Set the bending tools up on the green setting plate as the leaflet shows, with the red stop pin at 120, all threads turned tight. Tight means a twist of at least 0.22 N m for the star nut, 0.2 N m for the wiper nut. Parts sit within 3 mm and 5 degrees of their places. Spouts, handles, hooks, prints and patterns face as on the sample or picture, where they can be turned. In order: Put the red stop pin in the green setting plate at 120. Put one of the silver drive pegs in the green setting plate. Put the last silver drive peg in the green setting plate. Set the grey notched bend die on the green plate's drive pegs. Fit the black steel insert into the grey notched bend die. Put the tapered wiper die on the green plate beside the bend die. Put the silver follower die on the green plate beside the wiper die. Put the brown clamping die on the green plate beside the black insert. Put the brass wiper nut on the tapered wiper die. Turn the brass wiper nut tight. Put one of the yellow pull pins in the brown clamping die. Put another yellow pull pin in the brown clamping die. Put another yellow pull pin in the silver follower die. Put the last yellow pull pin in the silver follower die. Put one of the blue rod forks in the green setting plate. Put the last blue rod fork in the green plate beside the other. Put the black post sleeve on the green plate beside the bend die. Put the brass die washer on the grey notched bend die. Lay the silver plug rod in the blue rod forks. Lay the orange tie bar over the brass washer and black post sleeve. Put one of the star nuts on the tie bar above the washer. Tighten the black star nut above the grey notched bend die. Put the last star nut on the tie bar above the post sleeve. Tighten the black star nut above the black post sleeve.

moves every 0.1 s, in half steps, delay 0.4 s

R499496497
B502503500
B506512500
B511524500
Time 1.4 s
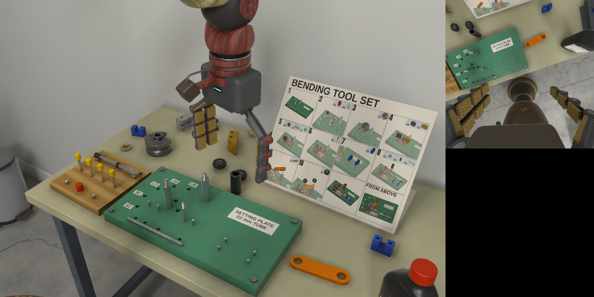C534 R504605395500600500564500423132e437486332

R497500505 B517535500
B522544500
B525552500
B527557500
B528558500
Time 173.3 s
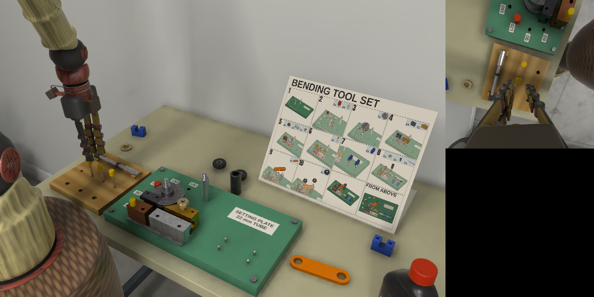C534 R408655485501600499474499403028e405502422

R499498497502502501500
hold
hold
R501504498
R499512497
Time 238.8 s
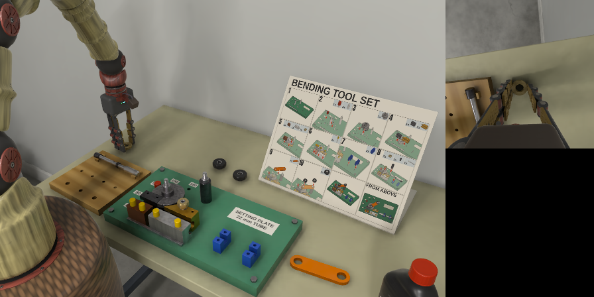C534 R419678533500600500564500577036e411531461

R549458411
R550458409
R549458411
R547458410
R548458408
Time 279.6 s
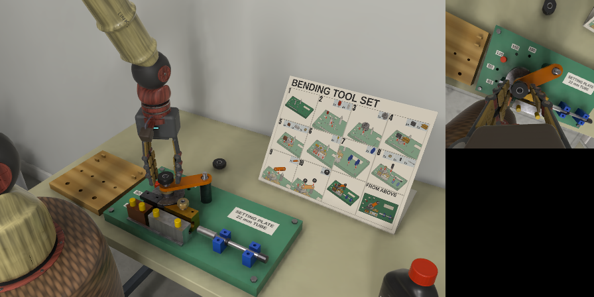C534 R463654452501600500600499497048e426498407

R499496497500386500500
R500496496500386500500
R499496497500388500500
R499498497500388500500
R501498498500390500500
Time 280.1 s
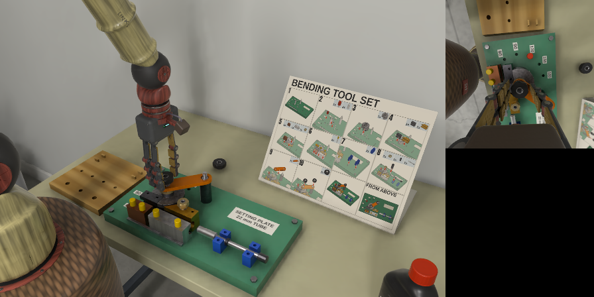C534 R463654452501600500544500590048e426498407

R501498498500402500500
R499496497500420500500
R499496497500454500500
R500496496500484500500
hold
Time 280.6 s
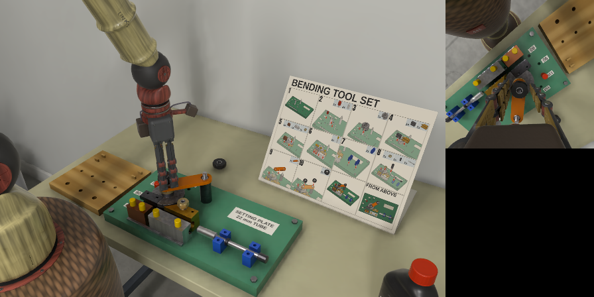C534 R463654452501600500456500590048e426498407

R499498497500500500460
R499498497500500500460
R499498497502500501460
hold
R501496498500500500460
R499496497500500500460
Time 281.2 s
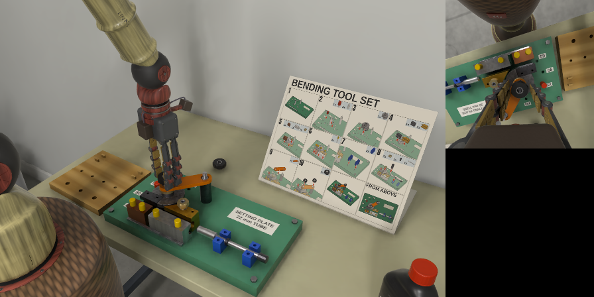C534 R463654452501600500432501573048e426498407

hold
hold
hold
hold
hold
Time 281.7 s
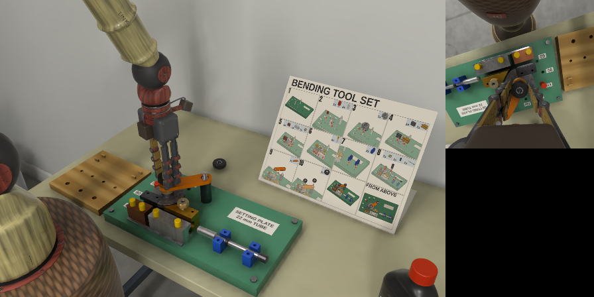C534 R463654452500600500432500573040e427498407

hold
R499496497500532500500
R499496497500566500500
R499496497500592500500
R499496497500606500500
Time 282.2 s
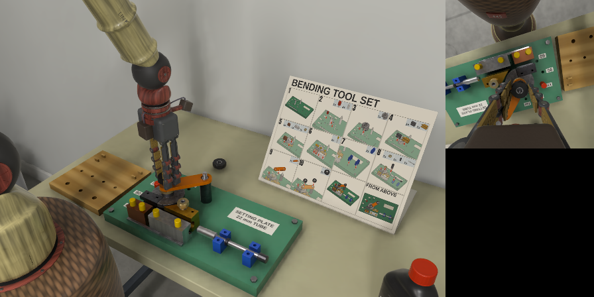C534 R463654452500600500432500573039e426498407

R499496497500612500500
R499496497500612500500
R499498497500614500500
R499498497500614500500
R499498497500614500500
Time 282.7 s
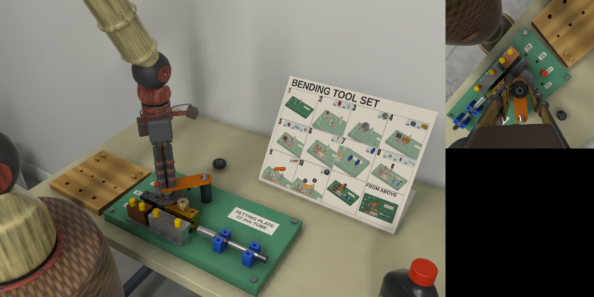C534 R463654452500600500487500599039e426498407

R499498497500612500500
R499498497500614500500
R499498497500614500500
R499498497500614500500
R499498497500614500500
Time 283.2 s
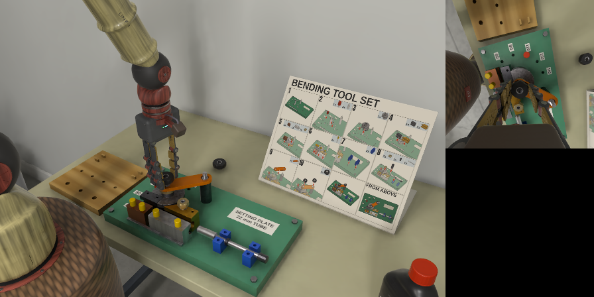C534 R463654452500600500579500562039e427498407

R499498497500614500500
R499498497500612500500
R499498497500612500500
R499498497500614500500
R499498497500614500500
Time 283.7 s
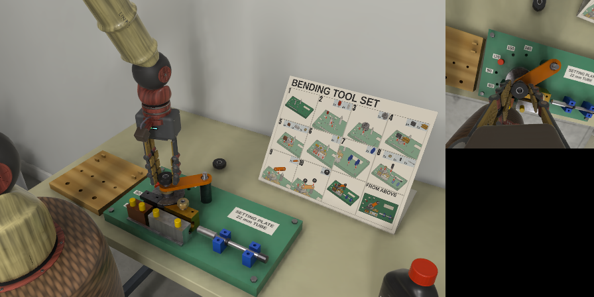C534 R463654452500600500593500463039e427498407

R499498497500614500500
R499498497500614500500
R499498497500614500500
R498498499500614500500
R498498499500614500500
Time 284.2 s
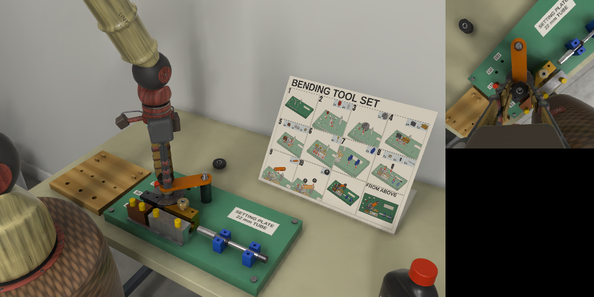C534 R463654452500600500505500400039e427498407

R498498499500612500500
R498498499500612500500
R499500497500614500500
R499500497500612500500
R499500497500598500500
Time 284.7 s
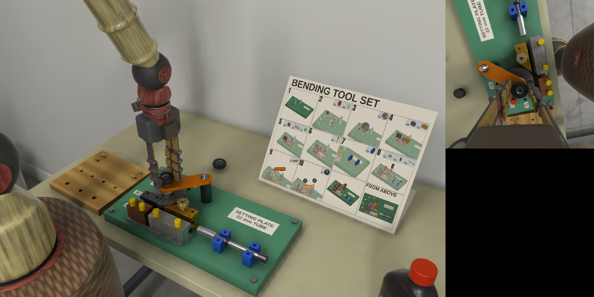C534 R463654452500600500422500437039e427498407

R499500497500580500500
R499498497500548500500
hold
hold
hold
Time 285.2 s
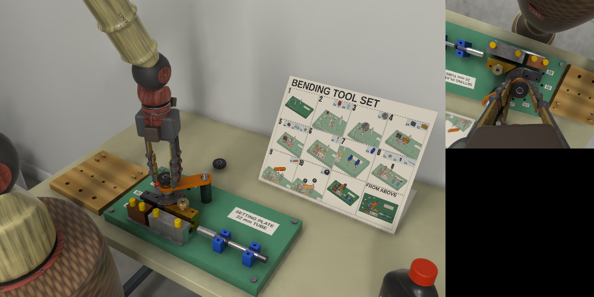C534 R463654452500600500407500537039e427498407

R499498497500500500510
R499498497500500500509
hold
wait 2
R501498498
R501498498500484500500
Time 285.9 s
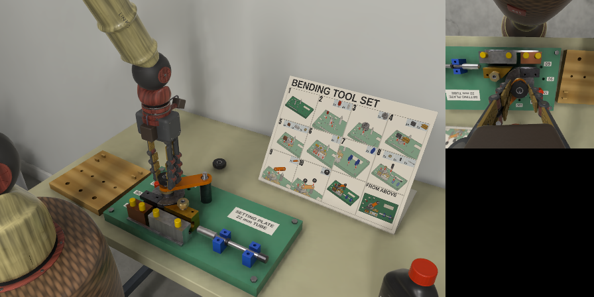C534 R463654452500600500413500550039e427498407

R501498498500454500500
R499496497500422500500
R499496497500402500500
R499496497500392500500
R499498497500386500500
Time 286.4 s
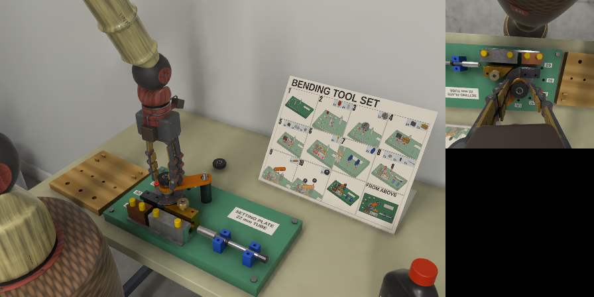C534 R463655452500600500407500536048e427498408

R500498496500386500500
R500496496500386500500
R501496498502386501500
R501496498500386500500
R499498497500388500500
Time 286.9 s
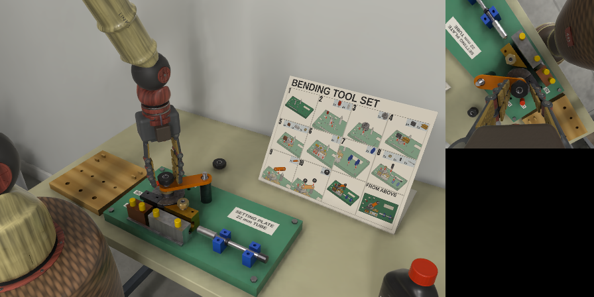C534 R463655452501600500412501452048e427498408

R499498497500388500500
R500498496499386502500
R500496496500386500500
R501496498500388500500
R499496497500388500500
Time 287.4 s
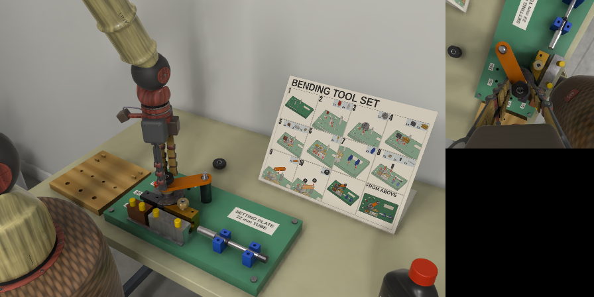C534 R463655452501600500497500400048e427498408

R499498497500386500500
R499498497500386500500
R499498497500386500500
R501496498500386500500
R501496498500388500500
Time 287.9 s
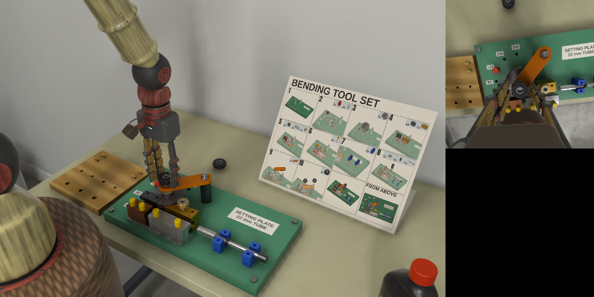C534 R463654452500600500585500447048e427498408

R499496497500388500500
R499498497500386500500
R499498497500386500500
R501498498500386500500
R500496496500386500500
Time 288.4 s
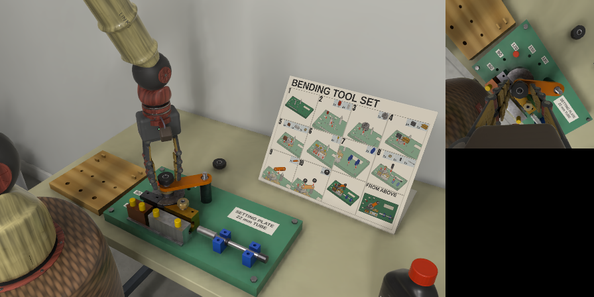C534 R463654452500600500583500555048e427498408

R500496496502388501500
R499496497502388501500
R499498497500394500500
R499498497500408500500
R499498497500436500500
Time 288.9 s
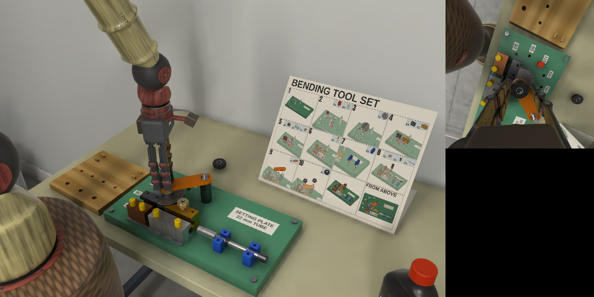C534 R463654452500600500494500600048e427498408

R501496498500470500500
hold
hold
R500498496500502500460
R499498497500500500460
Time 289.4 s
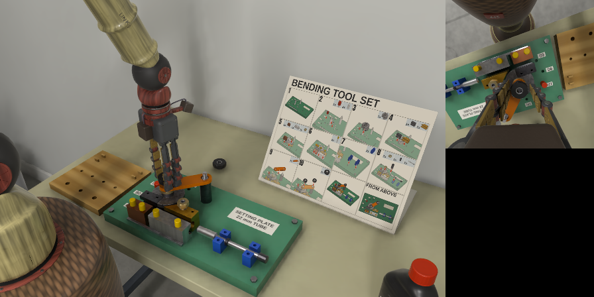C534 R463655452500600500433500574048e427498408

R499498497500500500460
Re487514487
Re488514483
R499496497503500499460
R499496497503500499490
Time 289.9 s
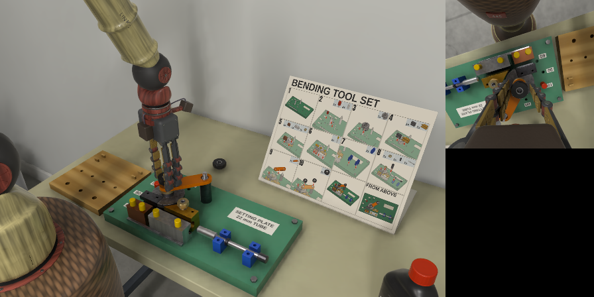C534 R463655452500600500432501573048e427498408

R499496497500500500490
R499496497500500500490
hold
hold
hold
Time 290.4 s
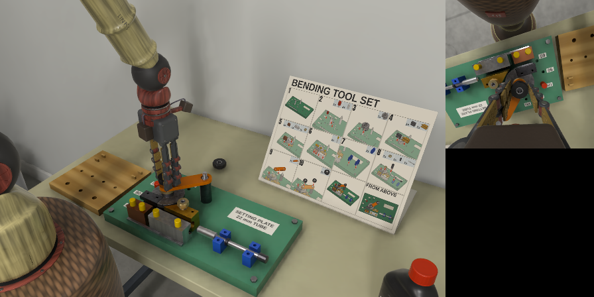C534 R463655452501600500432500574040e426499406

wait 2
R499496497500530500500
R499496497500564500500
R499496497500590500500
R499496497500604500500
R499496497500612500500
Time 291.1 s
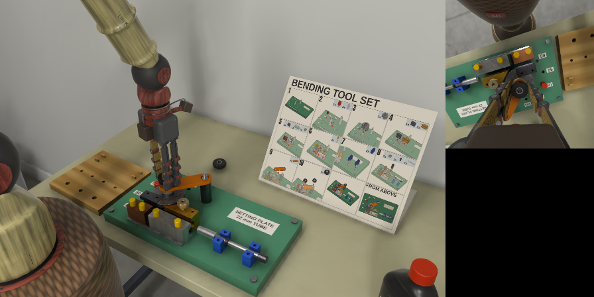C534 R463655452501600500434500575039e426499407

R499496497500614500500
R499496497500614500500
R499496497500614500500
R499496497500614500500
R499496497500612500500
